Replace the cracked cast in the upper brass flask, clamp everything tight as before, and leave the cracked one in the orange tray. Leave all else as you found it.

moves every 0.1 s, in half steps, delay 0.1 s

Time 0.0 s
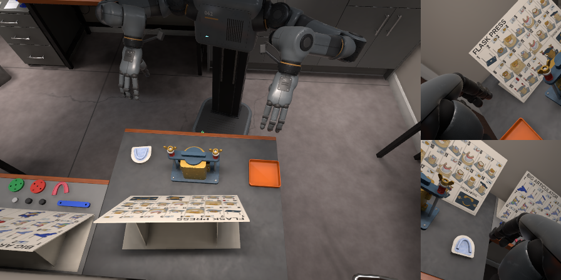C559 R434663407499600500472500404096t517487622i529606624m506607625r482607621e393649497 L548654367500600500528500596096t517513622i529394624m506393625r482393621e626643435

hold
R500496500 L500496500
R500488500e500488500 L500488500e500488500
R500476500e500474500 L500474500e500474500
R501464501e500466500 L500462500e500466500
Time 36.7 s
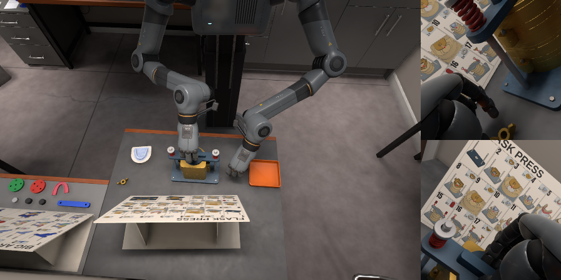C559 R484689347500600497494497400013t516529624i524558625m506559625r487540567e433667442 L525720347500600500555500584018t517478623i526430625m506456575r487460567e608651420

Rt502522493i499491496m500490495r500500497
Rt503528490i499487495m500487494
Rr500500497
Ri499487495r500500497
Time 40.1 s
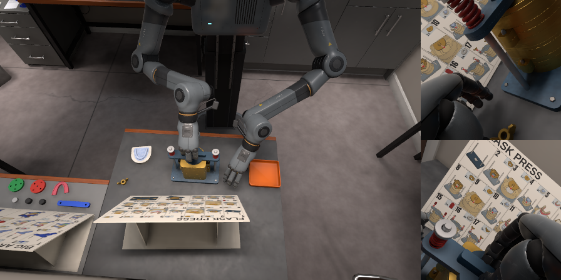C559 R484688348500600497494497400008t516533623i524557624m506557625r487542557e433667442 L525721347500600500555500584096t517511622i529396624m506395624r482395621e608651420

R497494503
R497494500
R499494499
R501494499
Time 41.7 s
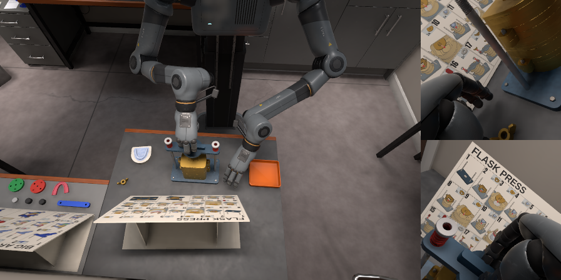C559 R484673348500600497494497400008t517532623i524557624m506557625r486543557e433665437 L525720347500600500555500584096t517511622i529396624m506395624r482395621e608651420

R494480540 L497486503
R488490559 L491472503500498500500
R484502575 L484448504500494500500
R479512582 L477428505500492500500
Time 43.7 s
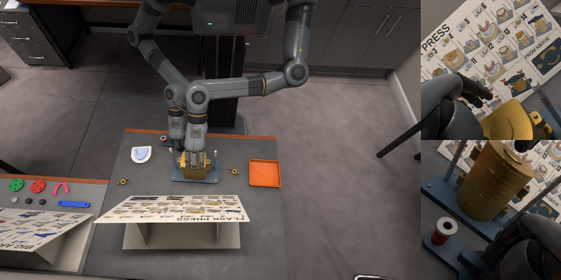C559 R468722378500600497494497400008t517532623i524557624m506557624r486543557e423665481 L485689349500600500506500600096t517511622i529396624m506395624r482395621e571648406

hold
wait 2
R501494501 L501498501
L503496503
hold
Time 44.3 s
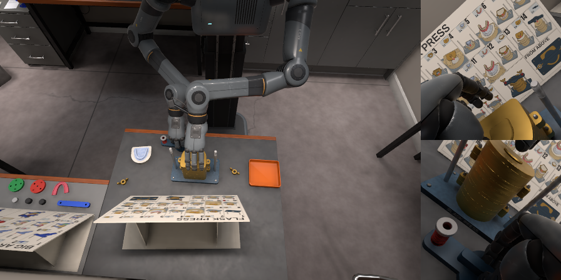C559 R468722378500600497494497400008t517532623i524557624m506556624r486543557e423665481 L485689349500600500506500600096t517511622i529396624m506395624r482395621e571648406

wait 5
R501496501t502518494i499491497m500490495
Rt501505498i500498499m500497498
R501494501t500499500i500501500m500501500
R500492500t500499500i500501500m500501500
R499482501t500499500i500502500m500502500
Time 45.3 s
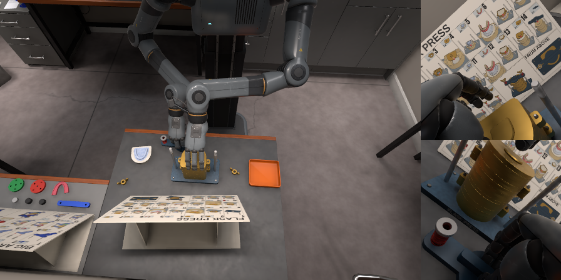C559 R469722378500600497494497400011t517531624i525558625m506557625r486543557e423665481 L485689349500600500506500600096t517511622i529396624m506395624r482395621e572649406

R499474501t500499500i500503500m500502500
R500470503t500495500i501507500m500508500r500499502
R500470500t500490500i501512500m500513500r500498506
R500482500t500492500r500497507
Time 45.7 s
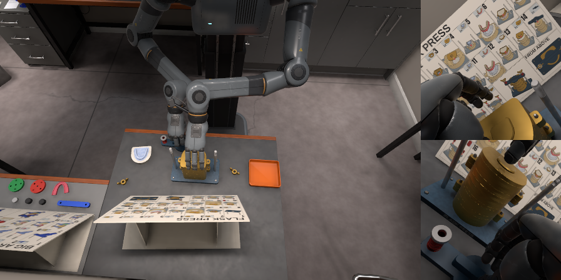C559 R469717379500600497494497400016t517529624i525562625m506561625r486543557e422664481 L485689350500600500506500600096t517511622i529396624m506395624r482395621e572649406

R500494500r500498506
Rt500499500r500499504
Rr500500503
hold
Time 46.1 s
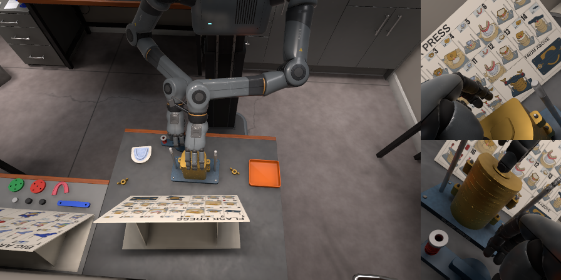C559 R469714379500600497494497400034t517521624i526572625m506572625r487540564e422664480 L485689350500600500506500600096t517511622i529396624m506395624r482395621e572649406

hold
hold
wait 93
L499510499m500499500r500499500
L499520499t499501500i500498500m500498500r500498500
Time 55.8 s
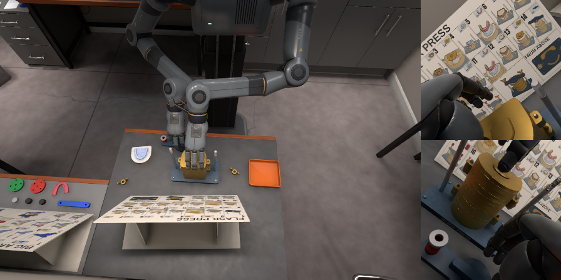C559 R469714379500600497494497400034t517521624i526572625m506572625r487540566e422664480 L485689350500600500506500600096t517511622i529396624m506395624r482395621e572649406

L499528499
L499534499
L500532500
L500524500
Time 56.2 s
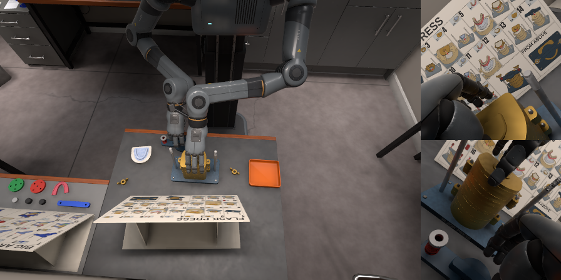C559 R469714379500600497494497400034t517521624i526572625m506572625r487540566e422664480 L484696349500600500506500600096t517513622i529394623m506393625r482393621e571650407

L500512500
hold
hold
Lt500498501i499507501m500503500r500503500
L501500501t500496501i499509501m500505500r500505500
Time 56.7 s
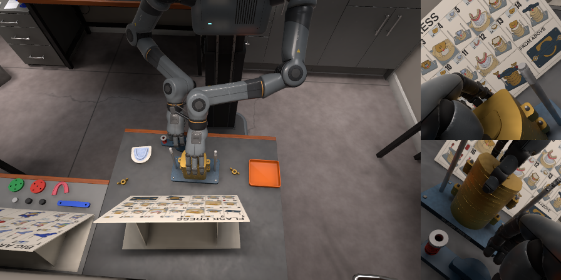C559 R469714379500600497494497400034t517521624i526572625m506572625r487540566e422664480 L484698349500600500506500600096t517513622i529394623m506393625r482393621e571651408

Lt500495501i499508501m500505500
Lt500493501i499506500m500505500r500504500
Lt500495501i500501500m500505500r500504500
Lt500500501m500505500r500504500
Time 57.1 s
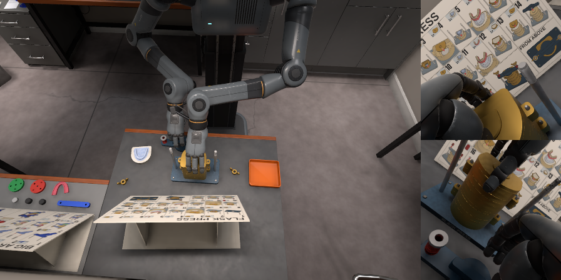C559 R469714379500600497494497400034t517521624i526572625m506572625r487540566e422664480 L485698349500600500506500600091t517509622i528402624m506400624r483399621e571651408

Lm500505500r500504500
Lt500496502i499506501m500501500
Lt500484503i499512501m500504500r500501500
Lt501473503i499517501m500507500r500503500
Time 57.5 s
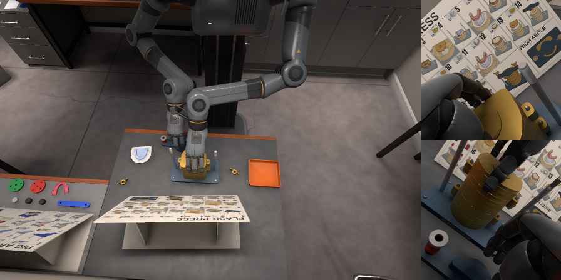C559 R469714378500600497494497400034t517521624i526572625m506572625r487540566e422664480 L485698349500600500506500600089t517508623i528403624m506402624r483402621e571651408

Lt501472503i499517501m500509500r500504500
Lt501473502i499520501m500511500r500505501
Lr500506501
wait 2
L500492503
L501486501
L500480500
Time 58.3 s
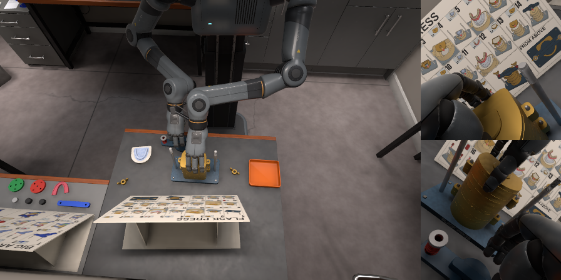C559 R468714378500600497494497400034t517521624i526572625m506572625r487540566e422664480 L485698349500600500506500600083t517503624i528404624m506403624r483403621e571651408

L499474501
L500478503499500501500
L500480503
hold
